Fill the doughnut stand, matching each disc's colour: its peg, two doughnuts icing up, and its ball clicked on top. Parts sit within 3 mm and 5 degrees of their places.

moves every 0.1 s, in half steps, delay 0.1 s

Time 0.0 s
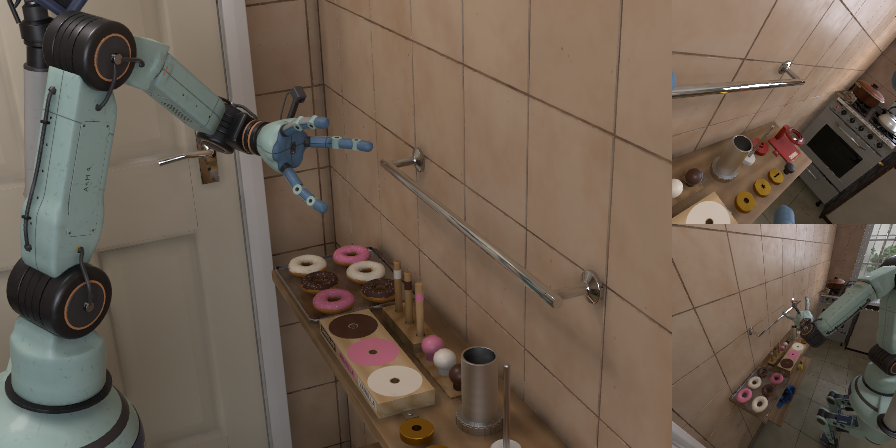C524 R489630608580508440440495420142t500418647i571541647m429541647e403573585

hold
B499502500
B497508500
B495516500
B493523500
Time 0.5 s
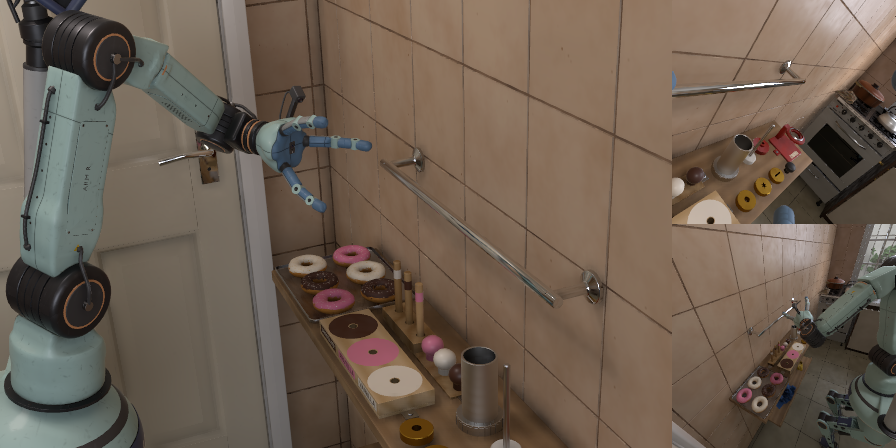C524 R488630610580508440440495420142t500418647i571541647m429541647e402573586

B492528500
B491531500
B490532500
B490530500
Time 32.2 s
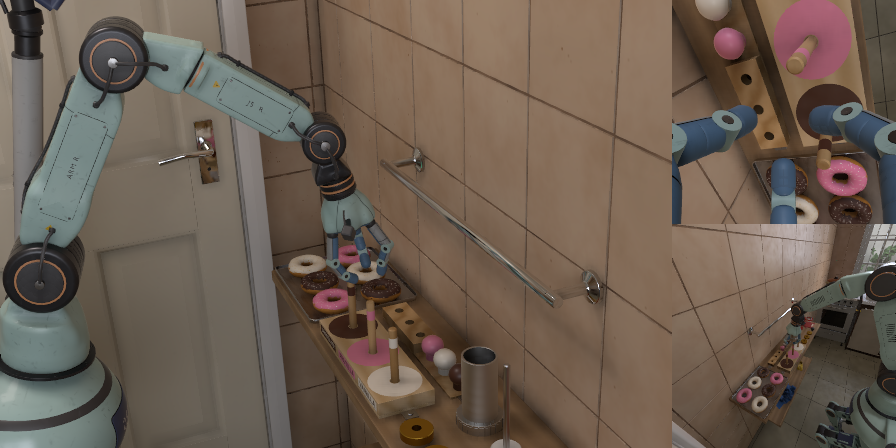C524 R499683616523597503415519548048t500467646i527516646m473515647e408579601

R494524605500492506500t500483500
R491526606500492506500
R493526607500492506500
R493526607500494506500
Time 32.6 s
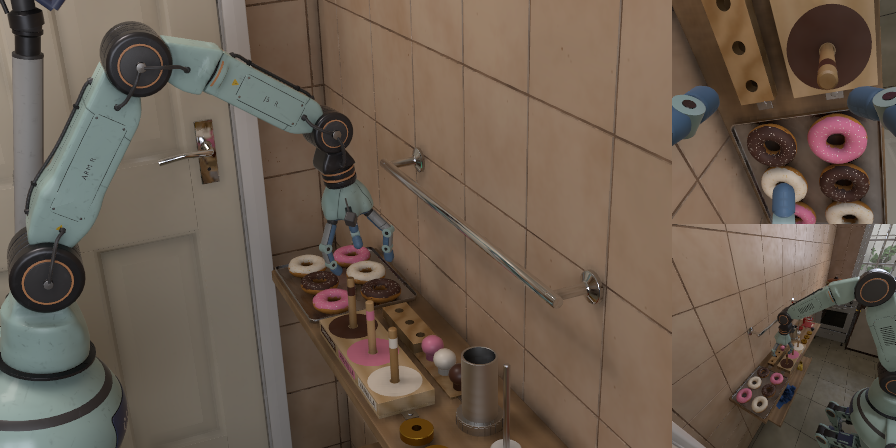C524 R497688639518598503411515543093t500445647i547527646m453527646e413583609

R495528608500494506500m499501500
R494526605500492506500
R493526607500492506500
R493526607500494506500
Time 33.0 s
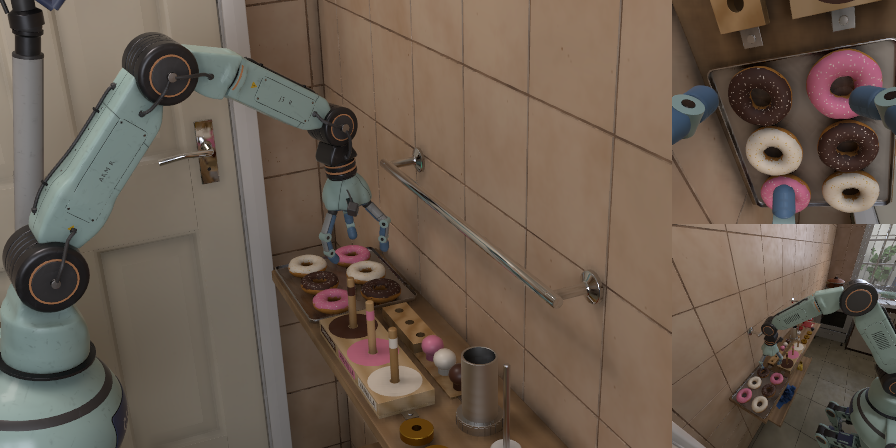C524 R495694663512599503408510538094t500445647i548527646m452528646e420590619

R494526605500494506500
R494526605500492506500
R493526607500492506500
R493526607500492506500
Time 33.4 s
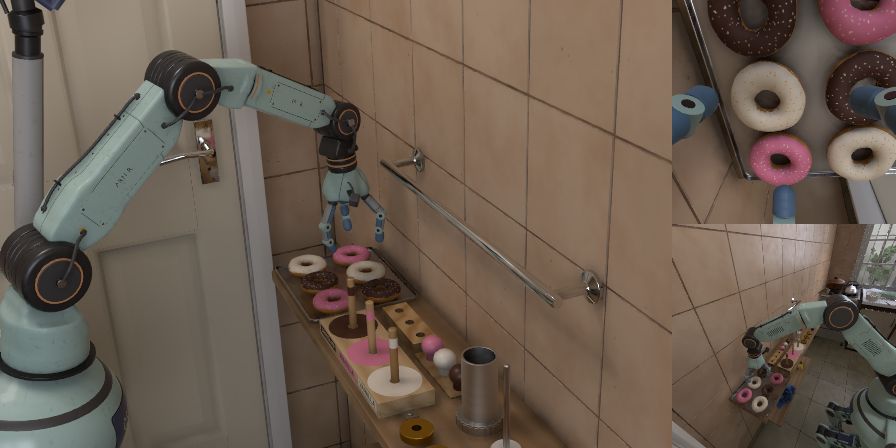C524 R493700687507600502406506533094t500445647i548527646m452528646e426601633

R494526603500494506500
R495522580501496504500
R497514554501496503500
R498504527
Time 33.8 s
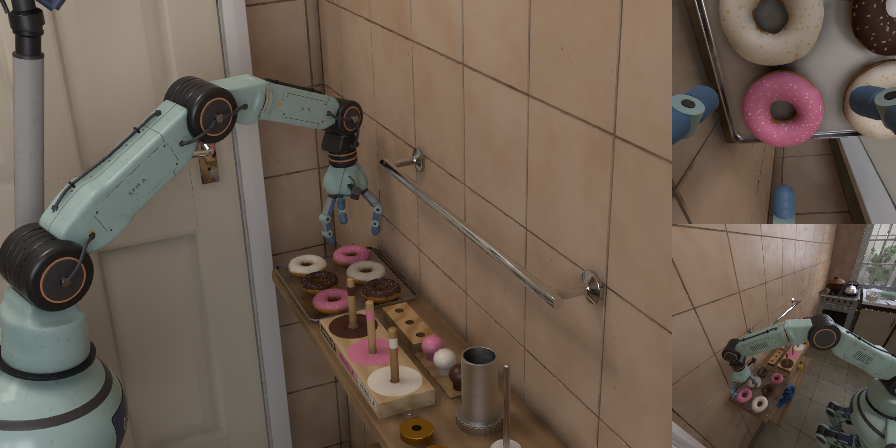C524 R492705706503600502404502529094t500445647i548527646m452528646e429616646

R499502508
hold
hold
R502522501
R501544503
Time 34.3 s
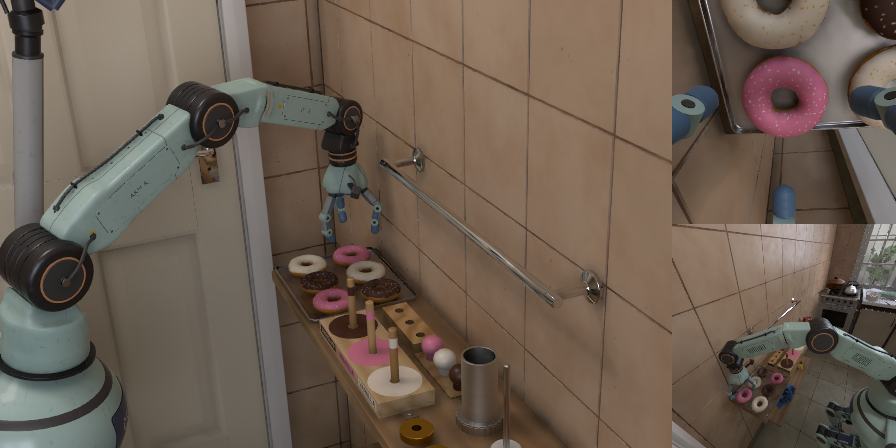C524 R492706709503600502404502529094t500445647i548527646m452528646e430619648

R501556503
R503554503
R502548501
R500536500
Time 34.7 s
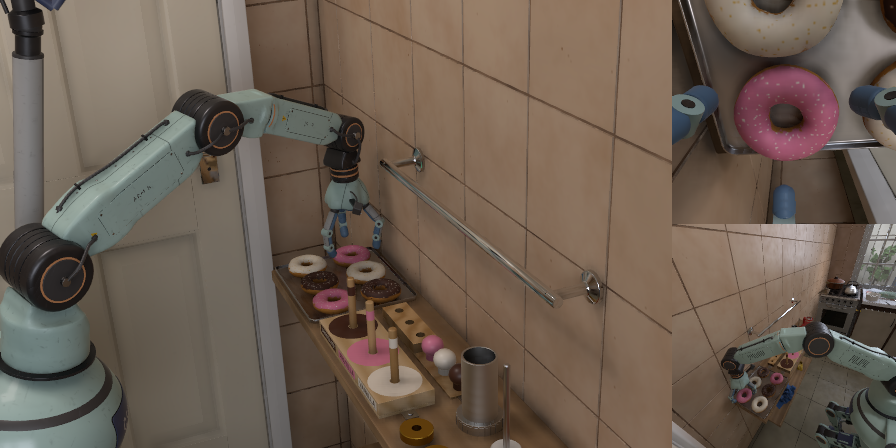C524 R492716709502600502404502528094t500445647i548527646m452528646e432624650

R500520500
R500506500
R500500500
Rt500505500i495497500m505497500
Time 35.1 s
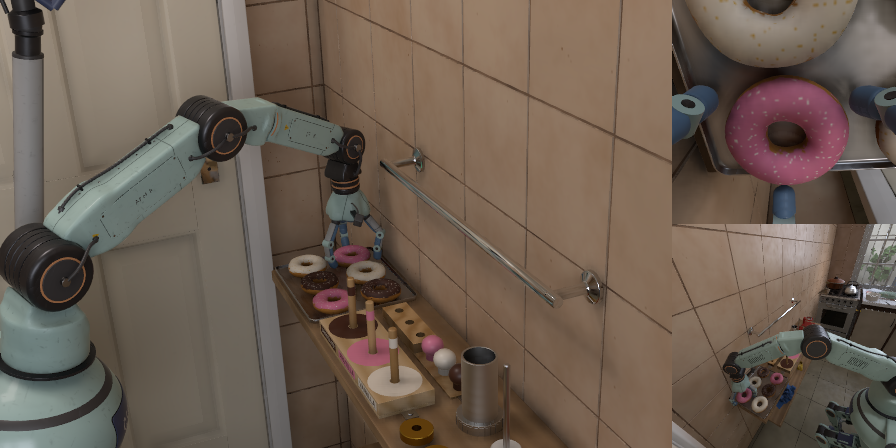C524 R492721709503600502404502529094t500445647i548527646m452528646e432626651

hold
hold
Rt500505500i495497500m504497500
Rm504497500
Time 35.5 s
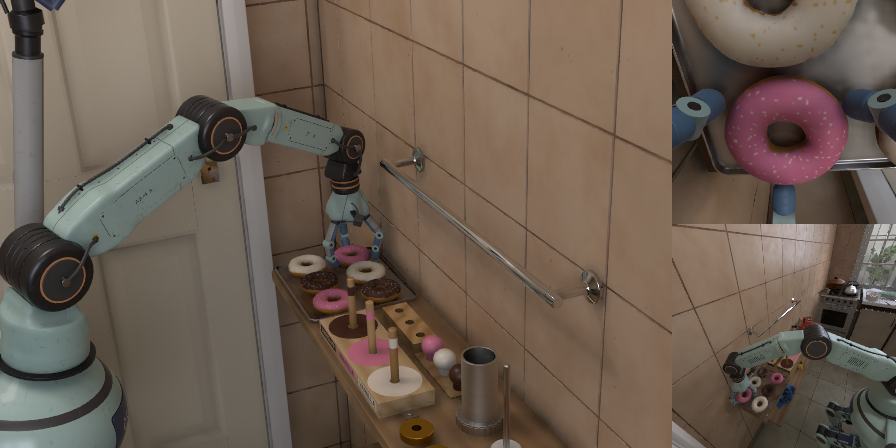C524 R492721709503600502404502529085t500449647i543525646m457525646e432626651

Rt500505500i496498500m504498500
Rt500505500i500501500m500501500
Rt500501500i499500500m501500500
Rt500503500i495497500m506497500
Rt500502500i494496500
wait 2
R501476498t500503499
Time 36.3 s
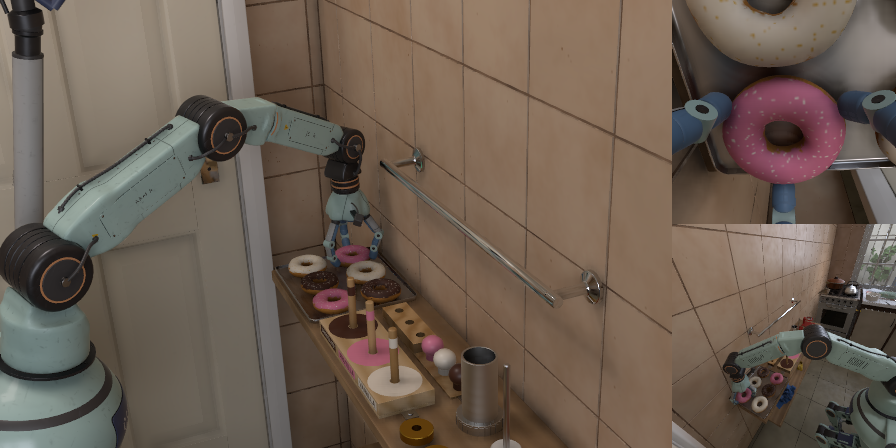C524 R492721709503600502404502529078t500454647i541523647m459523647e432626651

R500452494
R500436479
R503432459
R506444430
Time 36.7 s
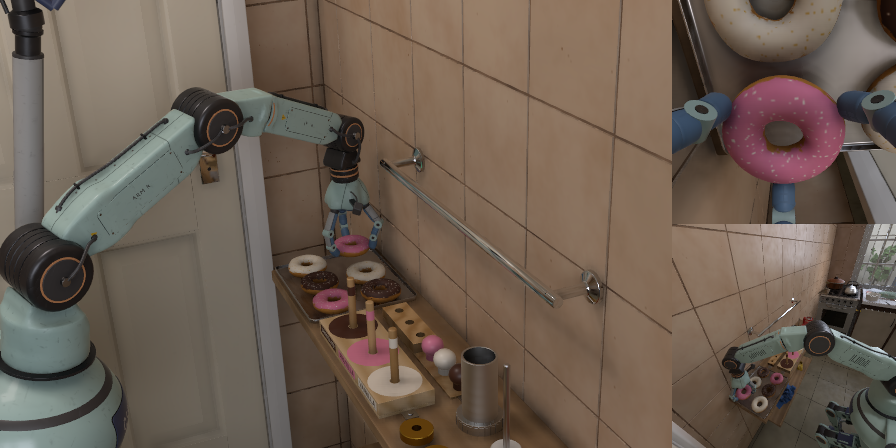C524 R492712707503600502404502529077t500454646i541523647m459523647e431621648

R506460409
R508466397
R508468396
R506470397499500502500
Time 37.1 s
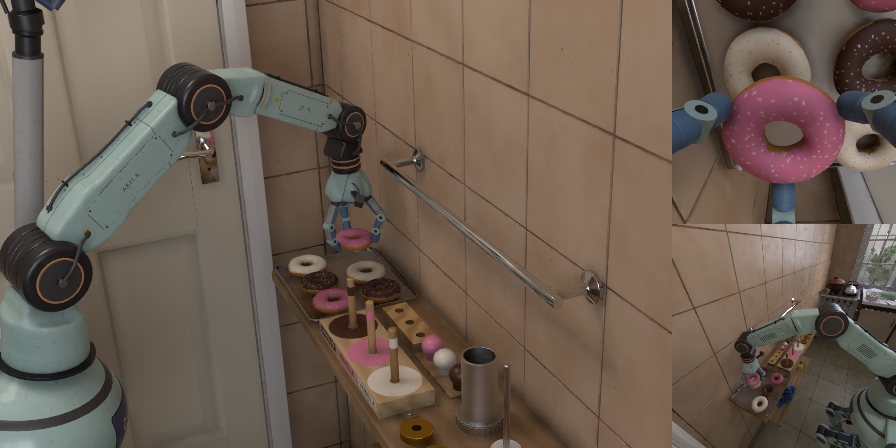C524 R494702689503600503404502529077t500454646i541523647m459523647e429606636

R505470399
R508470397
R508470396
R508470397
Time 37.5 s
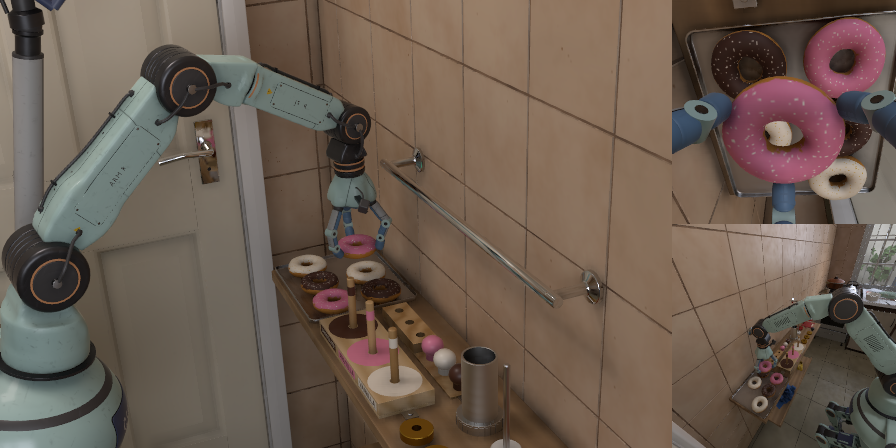C524 R495695666503600503404502529077t500454646i541523647m459523647e425596623

R508470397
R506470397
R508470397
R508468397
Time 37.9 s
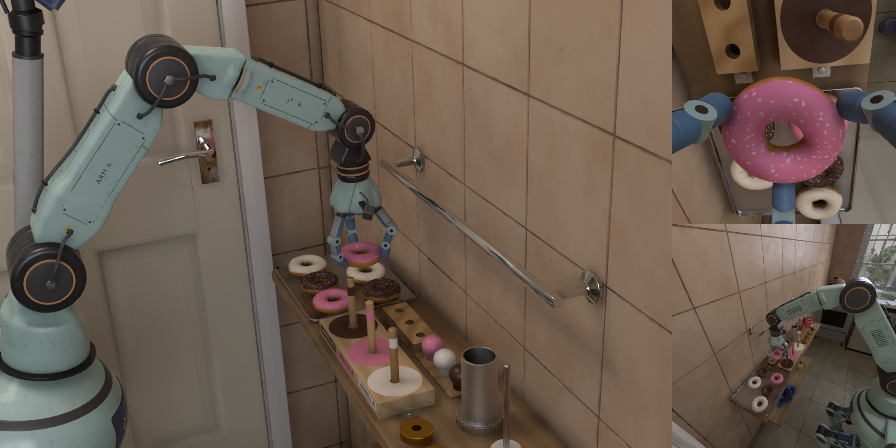C524 R497689643503600503404502529077t500454646i540523647m459523647e421589613

R508468397t500503500i495499499m504497499
R507470399500500500500
R507472399
R507480412
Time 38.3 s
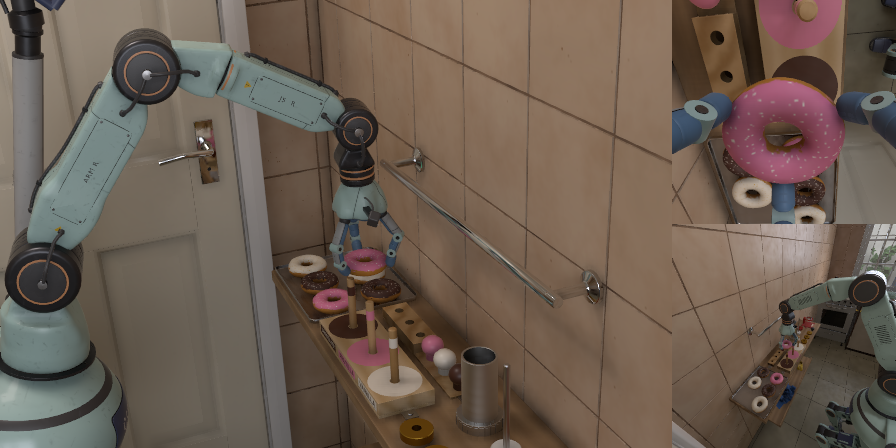C524 R499682620503600503404502529077t500454646i540523647m459523647e417585604

R507492427
R504522455
R502552480
R501576496
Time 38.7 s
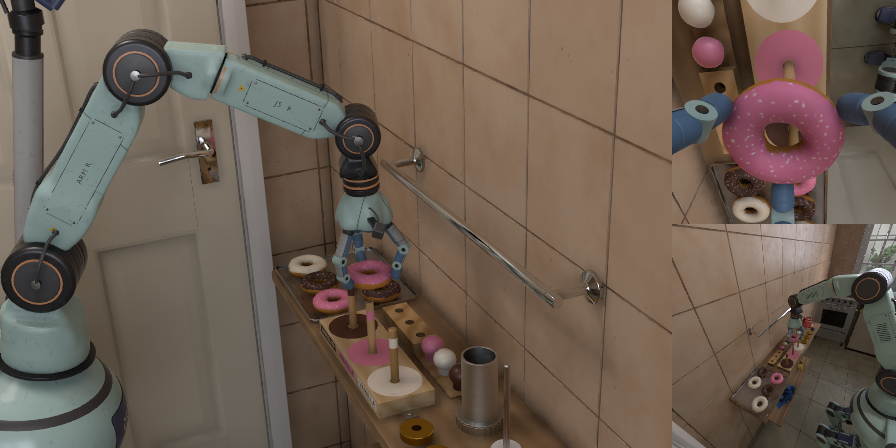C524 R500681604503600503404502529077t500454646i540523646m459523647e417585599

R500592500
R499598502500500500500
R499596502i497497500
R500578500
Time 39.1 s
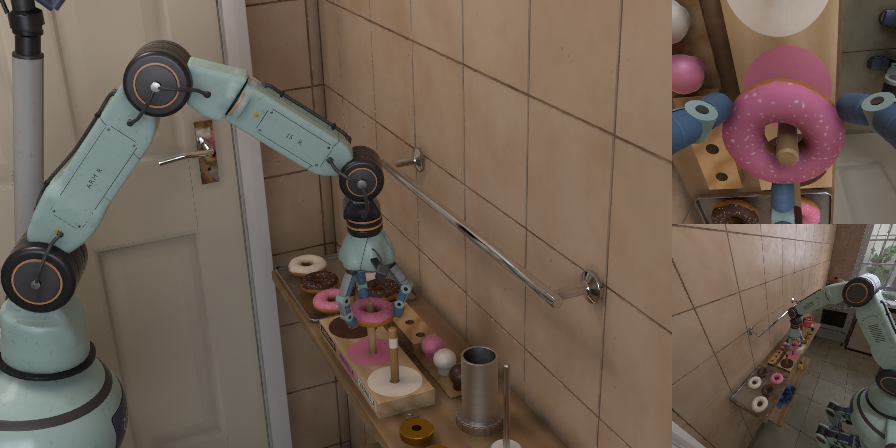C524 R500700603502600503404501529077t500454646i540523646m459523647e425590600

R500552500
R500524500
hold
R500500500
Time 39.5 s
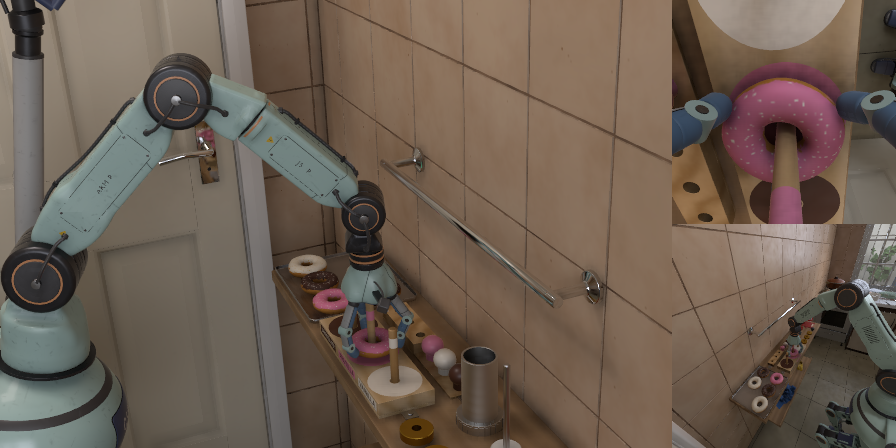C524 R500713604502600503404501529077t500454646i540523647m459522646e430595600

hold
hold
R498502499
R496506499
R498508499
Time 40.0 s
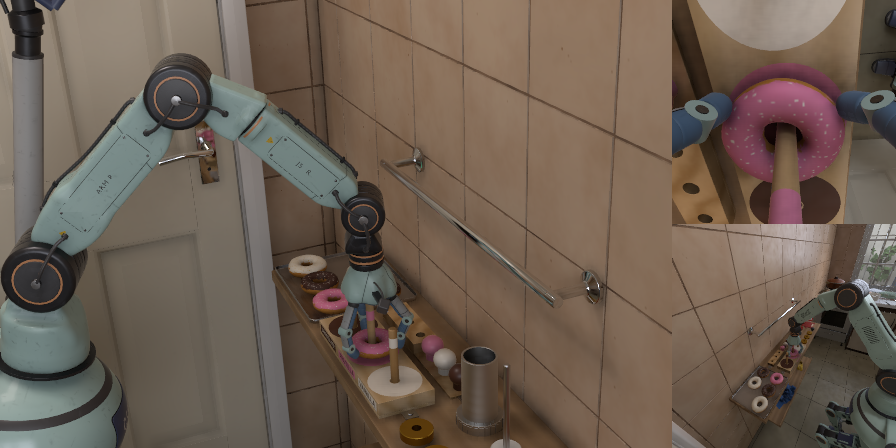C524 R500713603502600503404502529077t500454646i540523647m459522646e430595600

R500506500t500502500i496499500m503499500
Rt500501500i499500500m501500500
Rt500499500i501500500m499501500
Rt500497500i503501500m497501500
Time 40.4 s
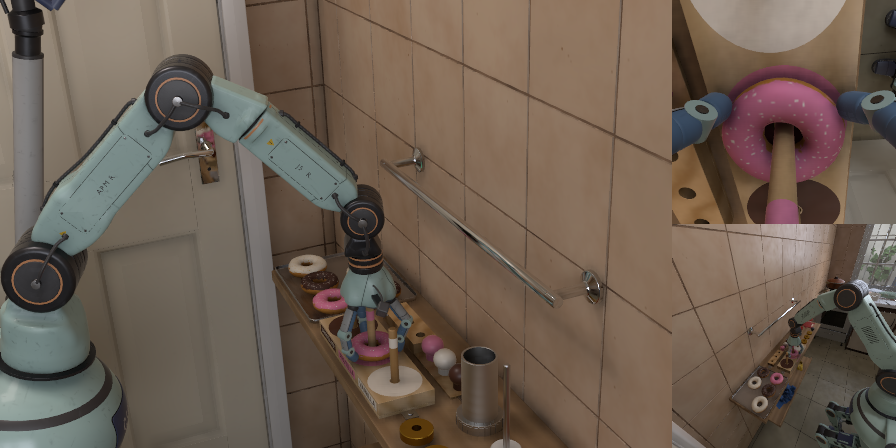C524 R500714603502600503404502529077t500454647i541523647m459523647e431595600

Rt500495500i505502500m496502500
Rt500494500i505503500m496503500
Rt500496500i503502500m498502500
hold
Ri500501500
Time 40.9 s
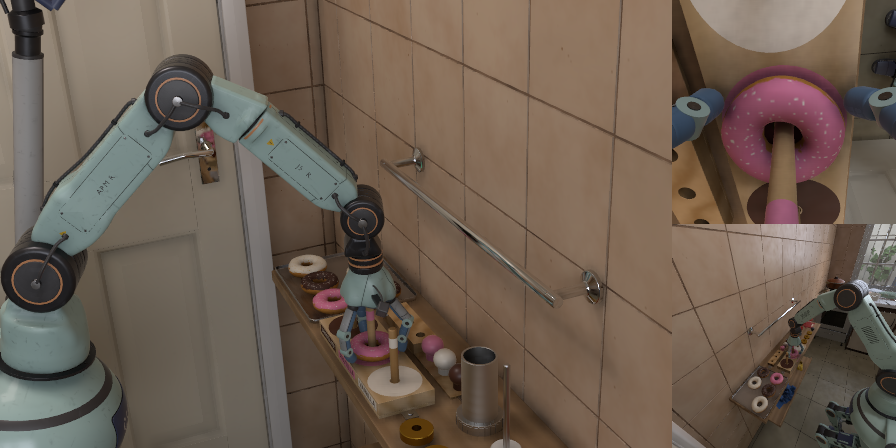C524 R500714603502600503404502529089t500448647i546526647m455526647e431595600

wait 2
R498476499t500497500i503502500m497502500
R498448499
R500422500
R499404502
